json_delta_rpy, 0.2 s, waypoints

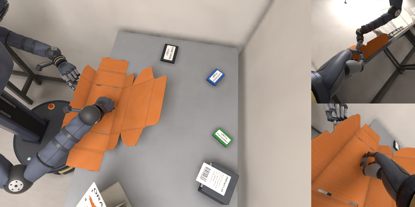R 483 29 815, 0 -6 -100, -1 100 -6, 0, tips 33 78 94, 29 110 121, 5 40 64, -10 37 59, -22 37 54. L 296 145 785, 61 -50 -61, -47 39 -80, 0, tips 33 -78 94, 29 -110 121, 6 -40 64, -10 -38 58, -22 -37 55. Base. Camera 762 -294 1732, -5 41 -91, 98 18 2

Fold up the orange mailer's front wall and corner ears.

{"right": {"position": {"x": -1.9, "y": -0.6, "z": -5.0}, "rotation": {"roll": -1.3, "pitch": 0.2, "yaw": 0.5}, "thumb": {"thumb_x": -0.2, "thumb_y": 0.1, "thumb_z": 0.6}, "index": {"index_x": 0.0, "index_y": -4.4, "index_z": 2.1}, "middle": {"middle_x": 0.0, "middle_y": 0.0, "middle_z": -0.1}, "ring": {"ring_x": 0.2, "ring_y": -0.7, "ring_z": 0.7}, "little": {"little_x": 0.1, "little_y": 0.0, "little_z": -0.1}}, "left": {"position": {"x": 8.0, "y": 43.8, "z": -10.0}, "rotation": {"roll": -3.4, "pitch": -3.1, "yaw": -3.4}, "thumb": {"thumb_x": 0.1, "thumb_y": -0.1, "thumb_z": 0.7}, "index": {"index_x": -0.2, "index_y": -0.5, "index_z": 0.5}, "middle": {"middle_x": 0.0, "middle_y": 0.5, "middle_z": 0.7}, "ring": {"ring_x": -0.1, "ring_y": 0.2, "ring_z": -0.2}, "little": {"little_x": 0.1, "little_y": -0.1, "little_z": 0.0}}}
